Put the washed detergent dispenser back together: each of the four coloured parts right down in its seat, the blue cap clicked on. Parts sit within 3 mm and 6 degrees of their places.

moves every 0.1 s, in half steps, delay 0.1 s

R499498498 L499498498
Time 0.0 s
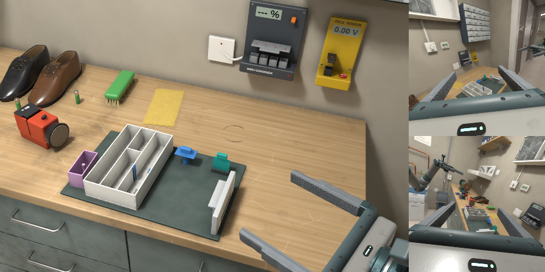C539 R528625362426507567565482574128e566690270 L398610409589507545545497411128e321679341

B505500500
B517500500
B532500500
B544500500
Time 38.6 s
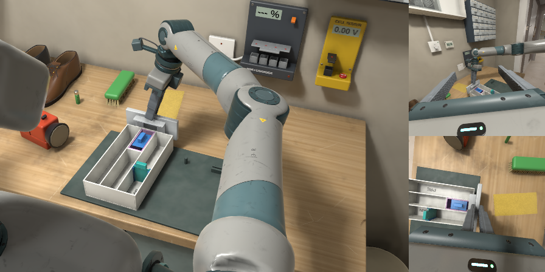C539 R468676483473596509532500595013e526614402 L403610433589507545545497411128e327679365

R502510495
R501512496
R501512496
R501512496
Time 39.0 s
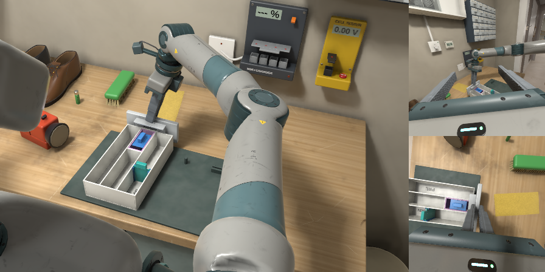C539 R468679483473596509532500595013e526615401 L403610433589507545545497411128e327679365

R501510496
R502510495
R502510495
R502510495
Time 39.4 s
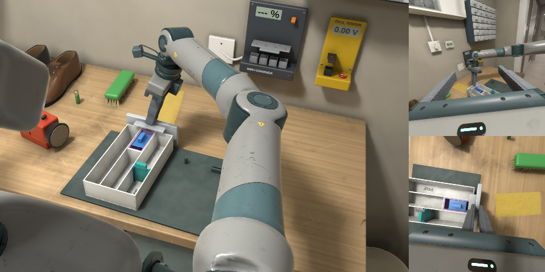C539 R468681483473596509532500595013e526616401 L403610433589507545545497411128e327679365

R501510496
R501508496
hold
hold
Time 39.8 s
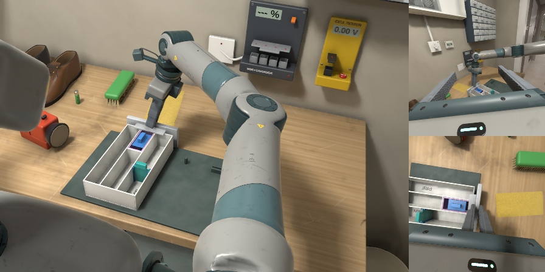C539 R468683483473596509532500595013e526617401 L403610433589507545545497411128e327679365

hold
R501500496501500502513
R501498496
hold
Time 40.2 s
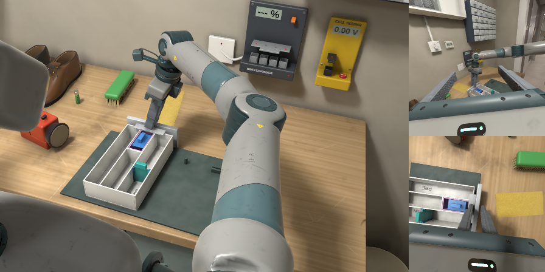C539 R468683483473596509532500595026e526617401 L403610433589507545545497411128e327679365

R501496497
hold
hold
hold
hold
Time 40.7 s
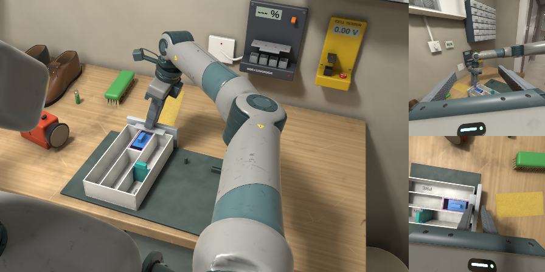C539 R468683483473596509532500595026e526617401 L403610433589507545545497411128e327679365

hold
R502490495
R502480495
R502464495501500497500
R503448490503500497508
R506432481506502494500
